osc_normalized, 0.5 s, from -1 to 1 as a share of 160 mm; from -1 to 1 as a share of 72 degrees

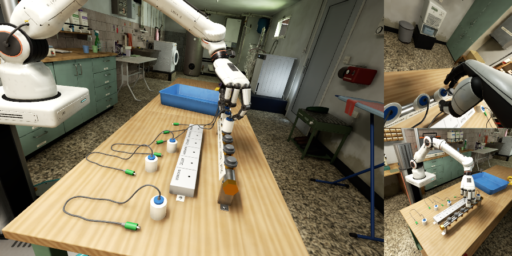R 804 -55 195, 1 0 -100, 56 -83 1, 52, tips 21 30 176, 34 103 178, 9 103 177, -14 57 93, -31 56 84. Base. Camera 577 -721 421, 12 90 -42, 99 -7 12

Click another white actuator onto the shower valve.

[-0.533, 0.022, 0.191, 0.001, -0.002, -0.164, 0.23, 0.000, 0.000, 0.000, 0.000, 0.000, 0.000, 0.000, 0.000, 0.000, 0.000, 0.000, 0.000, 0.000, 0.000, 0.000, 0.000, 0.000, 0.000]
